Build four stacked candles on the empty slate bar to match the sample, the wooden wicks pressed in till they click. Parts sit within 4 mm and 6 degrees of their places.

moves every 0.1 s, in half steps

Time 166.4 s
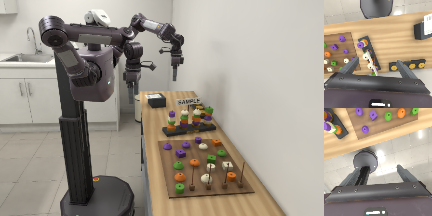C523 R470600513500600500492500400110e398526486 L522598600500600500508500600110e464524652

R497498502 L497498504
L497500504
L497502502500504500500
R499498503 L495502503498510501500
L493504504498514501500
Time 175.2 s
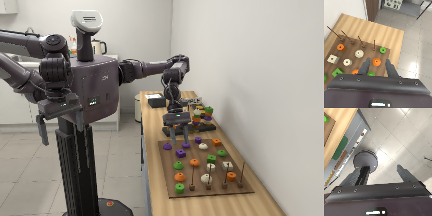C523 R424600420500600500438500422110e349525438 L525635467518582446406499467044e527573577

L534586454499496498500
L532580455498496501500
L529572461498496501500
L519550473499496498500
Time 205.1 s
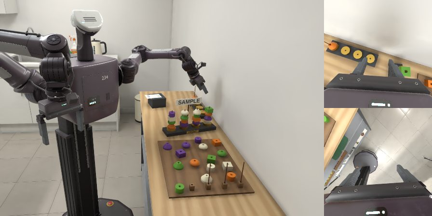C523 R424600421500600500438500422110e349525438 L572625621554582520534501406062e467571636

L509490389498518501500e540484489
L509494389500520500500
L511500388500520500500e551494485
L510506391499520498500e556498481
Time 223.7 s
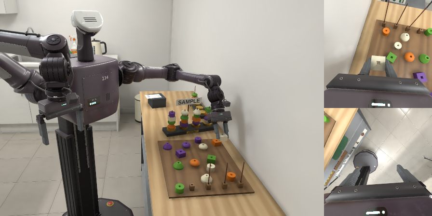C523 R424600421500600500438500422110e349526439 L579647514515582445404500473037e515590605

L487460599500478500500
L488462601501478502500
L486464602501478502500
L488462601500476500500
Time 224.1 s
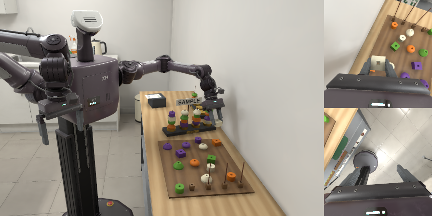C523 R424600421500600500438500422110e349526439 L577639536524582448410500457037e502580620

L488462601500476500500
L485462600500478500500
L485462600500478500500
L486464602500478500500e433476528
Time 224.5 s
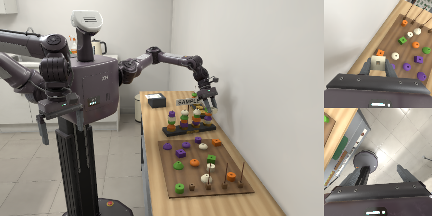C523 R424600421500600500438500422110e349526438 L574631559533582454419500442037e486570629

L486462602500478500500
L486462602500478500500
L486464602500476500500
L486464602500476500500
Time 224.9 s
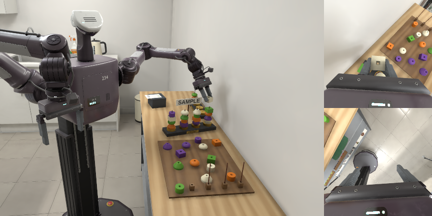C523 R424600421500600500438500422110e349525438 L572623582541582460430500428037e472565634

L486466602500478500500
L484468603500478500500e456488504
L485472605502476499500e463494503
L486474606502476499500
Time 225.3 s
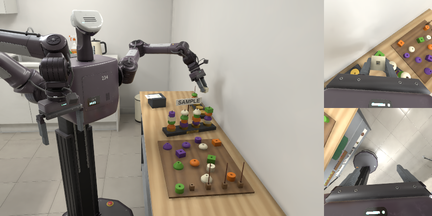C523 R424600421500600500438500422110e349525438 L569616605548582468444500417037e461563635

L484480607500476500500
L482484608500476500500
L484488607500476500500
L485492609501474502500
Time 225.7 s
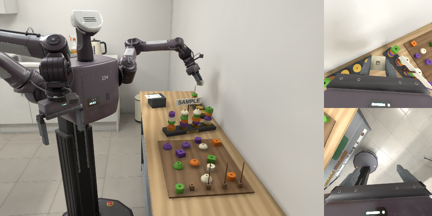C523 R424600421500600500438500422110e349525438 L567613629553582477460500408037e455560635

L483498610503474501500
L482502608502476499500
L482508608500476500500e499508503
L482512608500476500500
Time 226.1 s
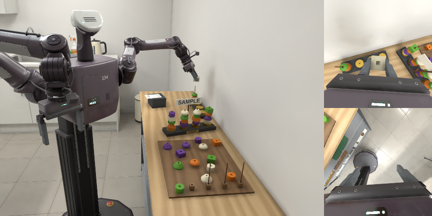C523 R424600421500600500438500422110e349525438 L564614653556582487478500402037e454559634

L484516607502476499500
L483518606502476499500
L482522604502476499500
L482526604502476499500
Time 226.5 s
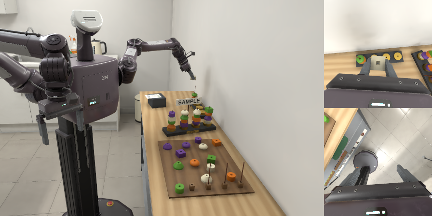C523 R424600421500600500438500422110e349525438 L561619677557582497496500400037e458561635

L484536598500476500500
L486546586500480500500
L490546560502486499500
L493534529
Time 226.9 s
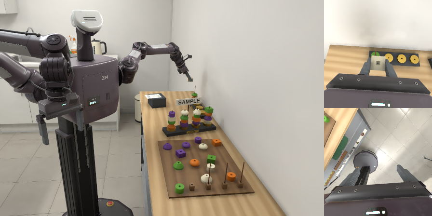C523 R424600421500600500438500422110e349525438 L558628695557582505510500401037e466566635

L497518506
L496508500500498500500
hold
L499500498
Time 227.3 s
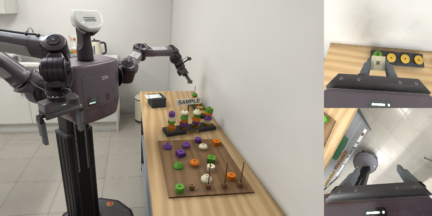C523 R424600420500600500438500422110e349525438 L558631697557582507512500401037e466568635

L499500498
hold
L497498499
hold
hold
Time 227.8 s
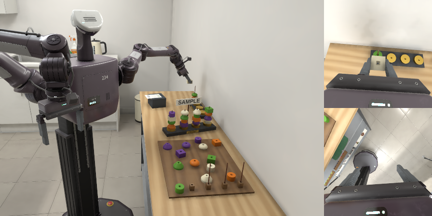C523 R424600421500600500438500422110e349525438 L558632697557582507512500401037e466568635

L516500500
L534504504
L549510505
L551514506
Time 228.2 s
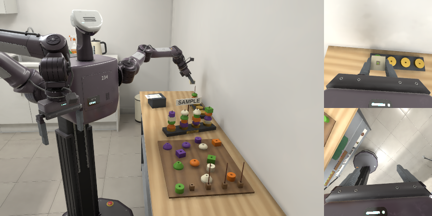C523 R424600421500600500438500422110e349525438 L565633697557582506512499401037e475569634

L536520503
L515522503502498499500
L501528502
L496540500
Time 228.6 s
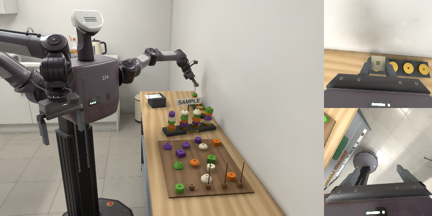C523 R424600421500600500438500422110e349525438 L571639698557582507512500401037e483574632

L497554499
L499562498
L499548498
L496528500
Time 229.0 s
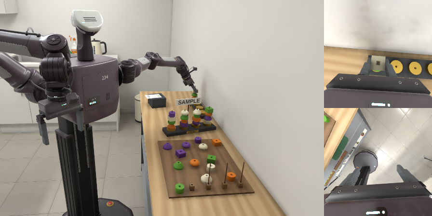C523 R424600421500600500438500422110e349525438 L571651698557582507512500401037e484580632

L495510498
hold
hold
hold
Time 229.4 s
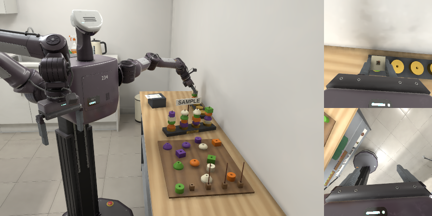C523 R424600420500600500438500422110e349525438 L570653698557582507512500401037e484581632

L497500499500500500518
hold
hold
hold
hold
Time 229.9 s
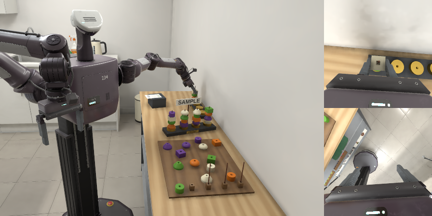C523 R424600421500600500438500422110e349525438 L570653698557582507512500401045e483581632

hold
L497494499
L496476497e505498497
L495456496e502488499
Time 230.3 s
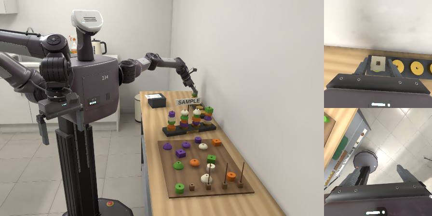C523 R424600421500600500438500422110e349525438 L571651698557582507512500401055e484581632

L498432488e489466504
L498412476498500501500e476452506
L503416448e454454512
L509432422e445464512
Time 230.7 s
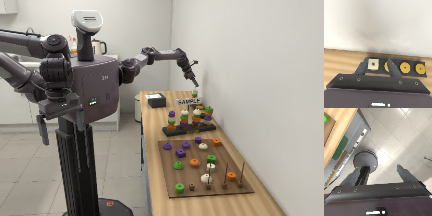C523 R424600421500600500438500422110e349525438 L571635692557582507513500401055e477572633

L511454405
L513478396
L516490393
L515494391500502500500
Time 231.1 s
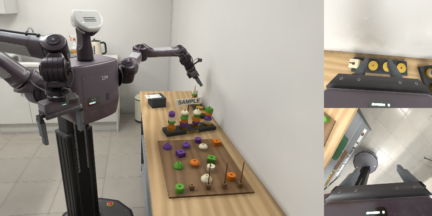C523 R424600421500600500438500422110e349525438 L574629670557582507513500401055e466569636

L513496392
L511496393
L512496390e503508501
L513496392e512512500
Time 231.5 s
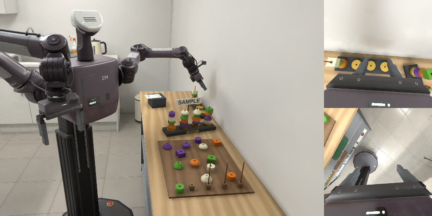C523 R424600421500600500438500422110e349525438 L577628646557582507512500401055e464570636

L513496392
L511498393
L505498390
L500496390
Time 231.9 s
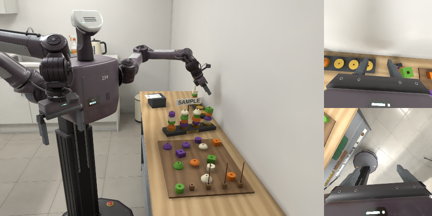C523 R424600421500600500438500422110e349525438 L580628622557582507512500401055e469571635

L495494393e537512493
L491496393
L486496393
L479496393
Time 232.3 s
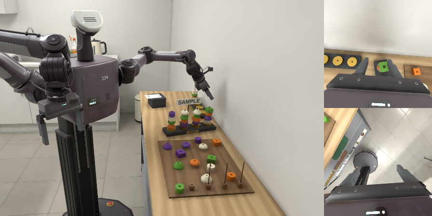C523 R424600421500600500438500422110e349525438 L579627598557582507512500401055e477572633

L473496394
L468496397e552496478
L461496398e555486472
L457498403e557496471
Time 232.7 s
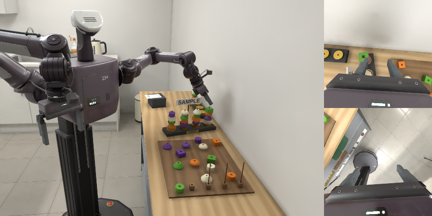C523 R424600421500600500438500422110e349526438 L572627575557582507512500401055e488571629

L465500428e549506473
L474500453e532498480
L478502464e523484483
L479504466500502500500e522480481
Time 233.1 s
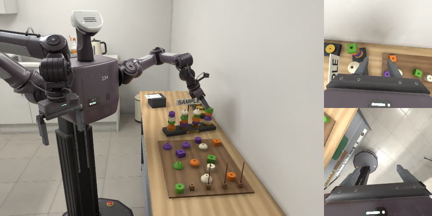C523 R424600420500600500438500422110e349526438 L566627563557582507512500401055e496570624

L481504465e522480481
L480512463e525488479
L480524463e529494475
L479530466e527486474
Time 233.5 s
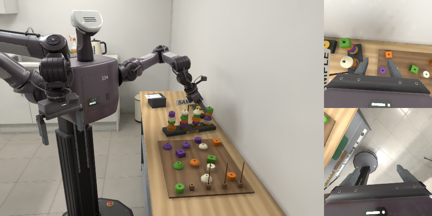C523 R424600420500600500438500422110e349525438 L562630554557582507511500401055e501567619

L480532468e523460467
L480550468e523432451
L480580468e533444440
L485596477e541482445
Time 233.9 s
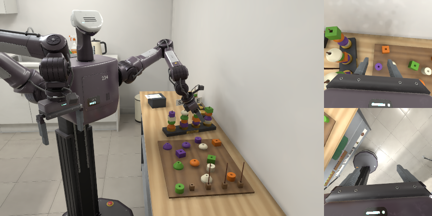C523 R424600421500600500438500422110e349525438 L558642547557582507511501401055e507556609

L492598490e537508456
L497578499
L497550504
L497524504
